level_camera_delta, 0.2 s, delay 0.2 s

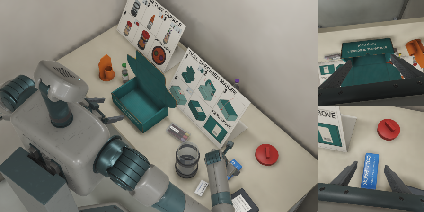R 302 1848 899, 36 88 32, 66 0 -75, 88. L -244 1777 1165, 56 64 52, -69 1 73, 128. Base. Camera 2697, -1 83 55, 100 1 0

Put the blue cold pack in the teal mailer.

R501544498500499499500 L500500500
